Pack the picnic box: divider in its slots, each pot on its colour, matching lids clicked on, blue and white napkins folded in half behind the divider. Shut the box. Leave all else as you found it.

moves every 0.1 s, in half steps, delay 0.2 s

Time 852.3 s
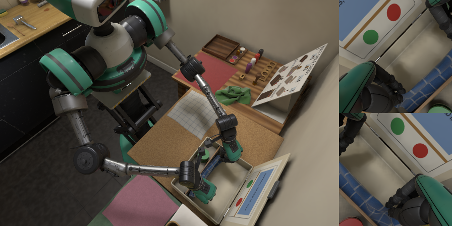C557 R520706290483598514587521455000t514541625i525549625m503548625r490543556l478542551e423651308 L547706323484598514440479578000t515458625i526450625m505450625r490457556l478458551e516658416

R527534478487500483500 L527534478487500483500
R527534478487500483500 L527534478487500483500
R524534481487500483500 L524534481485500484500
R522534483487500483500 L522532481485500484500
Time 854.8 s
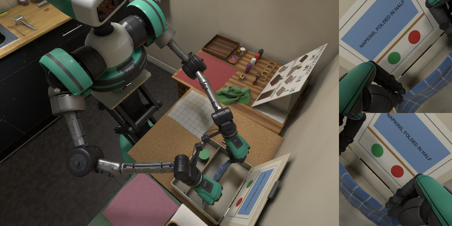C557 R524689287504600496588495453000t514541625i525548625m503548625r490543556l478542551e414648304 L552689319505600496439506579000t515458625i526450625m505450625r490457556l478458551e520659424

R438460553 L438460551
R436480554e445492489 L436480552
R442496550e448494492 L440496551
R457514538e462500498 L456514536503500503500
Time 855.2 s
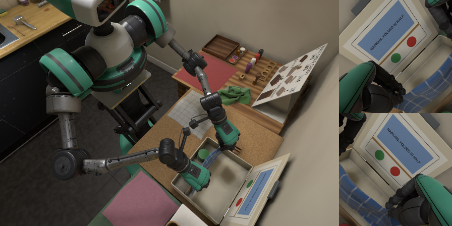C557 R512679297504600496588495454000t514541625i525548625m503548625r490543556l478542551e403646301 L540679329505600496439506579000t515458625i526450625m505450625r490457556l478458551e521663432

R476526519503500503500 L476526519
R503538497506500505500 L505538496504500505500
R527546478506500507500 L527546480506500507500
R542550465506500507500 L542550465506500507500
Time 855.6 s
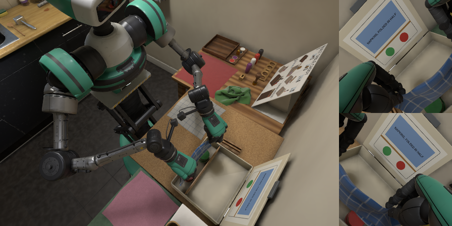C557 R505682303503600497588496453000t514541625i525548625m503548625r490543556l478542551e398647301 L532682336503600497439504579000t515458625i526450625m505450625r490457556l478458551e519666436

R547552459504500505500 L547552459504500505500
R548552459503500503500 L548552459503500503500
R548550459 L547550459501500504500
R547548459501500502500 L547546461501500502500
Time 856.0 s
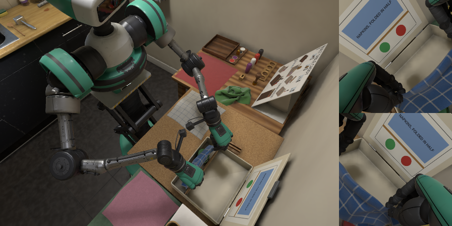C557 R513693296498600501588502453000t514541625i525548625m503548625r490543556l478542551e408650303 L540693328499600501439498579000t515458625i526450625m505450625r490457556l478458551e518664429

R547544461501500502500 L547544461
R546540464 L547540461
R544538464 L544538464
R538536466497500497500 L539534468
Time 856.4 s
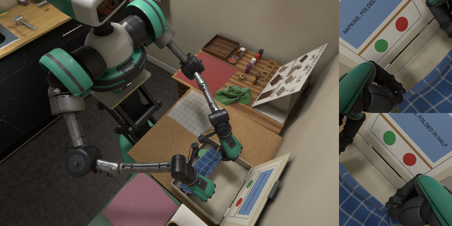C557 R524704287496600503588505454000t514541625i525548625m503548625r490543556l478542551e419652307 L551704319497600503439496579000t515458625i526450625m505450625r490457556l478458551e517661420

R535534469 L535534471497500497500
R530532475496500495500 L530532475496500495500
R524534481496500495500 L524532481494500495500
R515536487 L515534487
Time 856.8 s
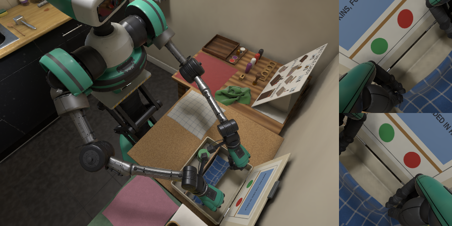C557 R530710281497600502589504454000t514541625i525548625m503548625r490543556l478542551e429652312 L558710314497600502439496579000t515458625i526450625m505450625r490457556l478458551e515656411

R508536493497500497500 L508536493497500497500
R503536497 L501536498
R498534501 L500534500
R499522502 L500522500
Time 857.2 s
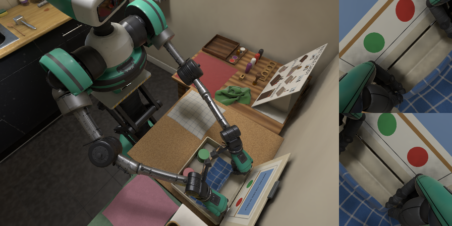C557 R534718279499600501589501454000t514541625i525548625m503548625r490543556l478542551e433653315 L561718312499600500439499579000t515458625i526450625m505450625r490457556l478458551e512654407

hold
hold
hold
hold
